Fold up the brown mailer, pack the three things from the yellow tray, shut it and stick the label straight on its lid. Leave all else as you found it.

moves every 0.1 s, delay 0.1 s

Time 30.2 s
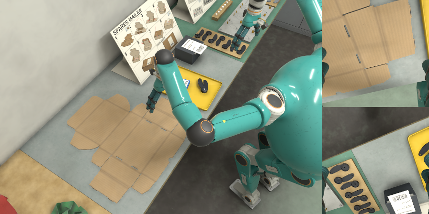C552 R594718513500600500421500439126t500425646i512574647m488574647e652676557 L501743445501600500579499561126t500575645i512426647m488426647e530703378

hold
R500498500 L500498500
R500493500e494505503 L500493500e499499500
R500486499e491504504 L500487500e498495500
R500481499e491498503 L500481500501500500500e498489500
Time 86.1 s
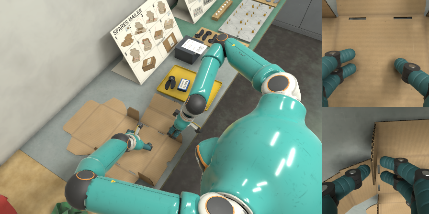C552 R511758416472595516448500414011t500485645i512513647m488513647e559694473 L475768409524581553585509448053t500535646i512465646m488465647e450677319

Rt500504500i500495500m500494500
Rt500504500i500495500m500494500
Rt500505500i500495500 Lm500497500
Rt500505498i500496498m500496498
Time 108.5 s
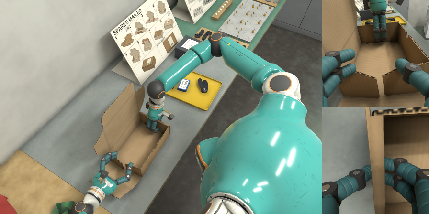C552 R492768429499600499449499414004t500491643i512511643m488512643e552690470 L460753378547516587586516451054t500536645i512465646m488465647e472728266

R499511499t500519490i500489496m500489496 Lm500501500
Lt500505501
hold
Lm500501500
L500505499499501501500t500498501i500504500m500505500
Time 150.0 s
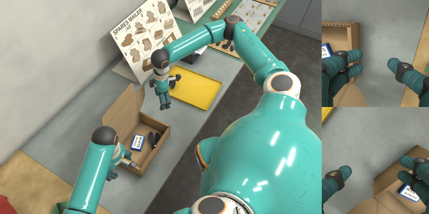C552 R499743448500600500538500407061t500460645i512538646m488538646e564675476 L461735361505600508450509414034t500526645i512475646m488475647e451687282

R518511562500476500500t500504500i500497500e532501508
R515513562500476500500t500502500m500498500e525503505
R515513563501476500500t500507499i500494499m500495499e520504503
R516514563501477500500t500502500i500498500m500498500e515505502
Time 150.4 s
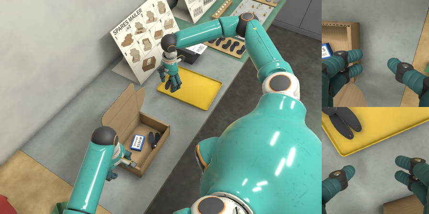C552 R507748475500600500568500426054t500463645i512534646m488535646e579675481 L461735361504600508450509414034t500526645i512475646m488475647e451687282

R514512560501477500500t500508499i500494500m500494500
R512510549501481500500t500499501i500502501m500501501
R509508535500486500500
R504504518500492500500
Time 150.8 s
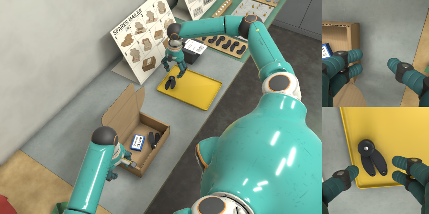C552 R513753498500600500586500449047t500468645i512531647m488532646e583678481 L461735361505600508451509414034t500526645i512475646m488475647e451687282

hold
R500500500501500500500
hold
R500502500
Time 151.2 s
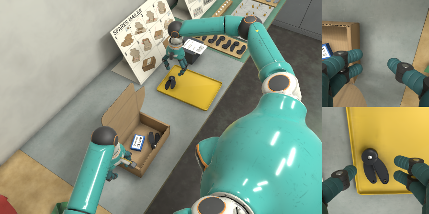C552 R513754501500600500589500453051t500465646i512533647m488533647e583679481 L461735361505600508450509414034t500526645i512475646m488475647e451687282

R499513501
R499525502
R499531502
R500529501
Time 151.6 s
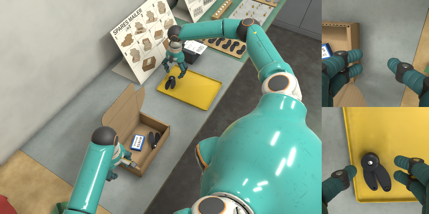C552 R513761502500600500588500453051t500465646i512533647m488533647e582682481 L461735361505600508450509414034t500526645i512475646m488475647e451687282

R501521499
R502513498
hold
R501502500
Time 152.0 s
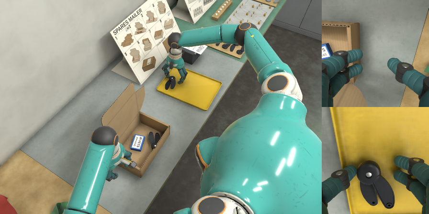C552 R514768502500600500588500453051t500466646i512533647m488533647e581686481 L461735361505600508450509414034t500526645i512475646m488475647e451687282

Ri500501500
Rm500501500
Rt500505500i500496500m500496500
Ri500495500m500495500
Rt500506500
Rt500506500i500495500m500495500
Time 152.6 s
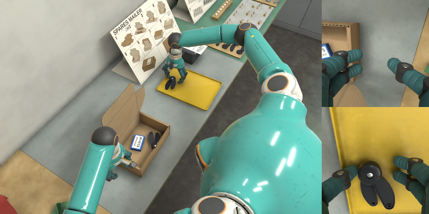C552 R514768502500600500588500453046t500468646i512531647m488531647e581686481 L461735361505600508450509414034t500526645i512475646m488475647e451687282

Rt500506500i500495500m500495500
Rt500506500i500495500m500495500
Rt500506500i500495500m500495500
Rt500506500i500495500m500495500
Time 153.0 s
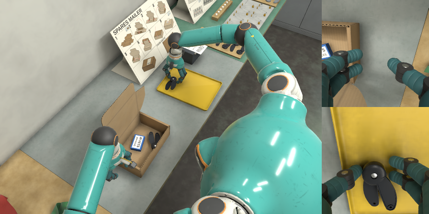C552 R514768502500600500588500453035t500474646i512526647m488525647e581686481 L461735361505600508450509414034t500526645i512475646m488475647e451687282

Rt500506499i500495500m500495500
Rt500501499i500495500m500500499
Ri500495500
Ri500495500
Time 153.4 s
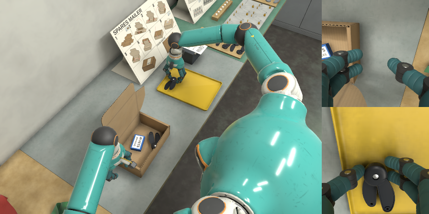C552 R514768502500600500588500453028t500477646i512520647m488523647e581686481 L461735361505600508450509414034t500526645i512475646m488475647e451687282

Ri500495500
Ri500495500m500501500
Ri500495500
Ri500495500
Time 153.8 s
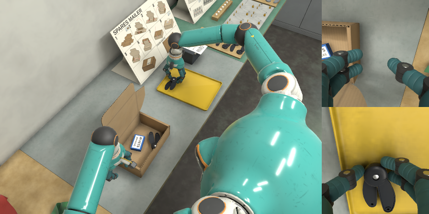C552 R514769502500600500588500453026t500476645i512515647m488524646e581686481 L461735361505600508450509414034t500526645i512475646m488475647e451687282

Ri500495500
Ri500495500
Ri500495500
Ri500495500
